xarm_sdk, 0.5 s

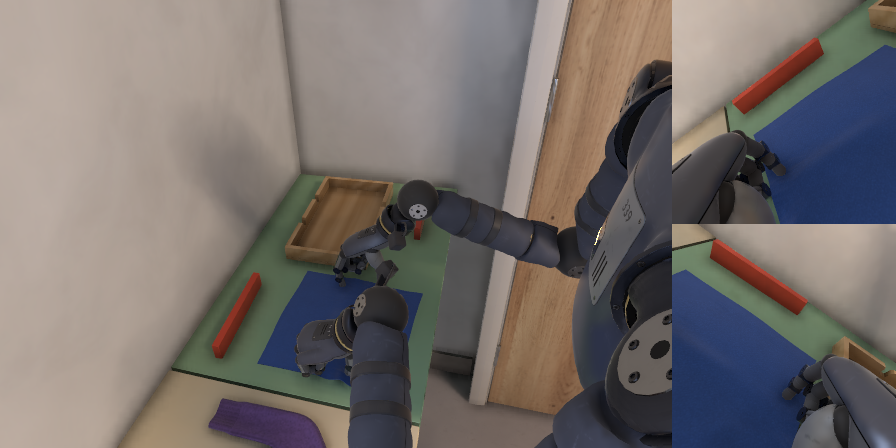R 490 -171 775, -2 10 -99, 99 16 0, 39, tips 15 9 124, 15 84 125, 6 44 75, -10 40 66, -21 39 60. L 464 28 775, 1 -11 -99, -100 -9 0, 39, tips 15 -10 124, 15 -83 125, 6 -44 74, -10 -40 66, -21 -39 59. Base. Camera 196 466 1444, 38 -71 -59, -90 -43 -6
right.set_servo_cartesian([489.8, -171.2, 774.6, -179.8, -6.0, 99.3])
right.set_gripper_position(348)
right.move_thumb(14.9, 9.2, 124.3)
right.move_index(14.8, 83.5, 125.3)
right.move_middle(6.2, 43.5, 74.6)
right.move_ring(-9.8, 40.2, 66.2)
right.move_little(-21.3, 39.1, 59.6)
left.set_servo_cartesian([464.2, 27.5, 774.8, 179.9, -6.0, -84.6])
left.set_gripper_position(343)
left.move_thumb(14.6, -9.9, 124.3)
left.move_index(14.9, -83.5, 125.3)
left.move_middle(6.4, -43.8, 74.3)
left.move_ring(-9.9, -40.2, 66.0)
left.move_little(-21.2, -38.9, 59.4)
base.move(0.0, 0.0, 0.0)

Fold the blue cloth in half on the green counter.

right.set_servo_cartesian([489.5, -171.4, 770.6, -179.4, -6.0, 99.3])
right.set_gripper_position(174)
right.move_thumb(15.7, 25.9, 122.5)
right.move_index(16.4, 66.9, 123.2)
right.move_middle(6.2, 43.5, 71.6)
right.move_ring(-9.8, 40.2, 63.2)
right.move_little(-21.3, 39.1, 56.6)
left.set_servo_cartesian([464.2, 27.8, 771.4, 179.6, -5.9, -84.6])
left.set_gripper_position(31)
left.move_thumb(16.9, -35.1, 120.4)
left.move_index(17.1, -58.9, 121.4)
left.move_middle(6.4, -43.9, 69.7)
left.move_ring(-9.9, -40.1, 62.0)
left.move_little(-20.2, -38.9, 56.3)
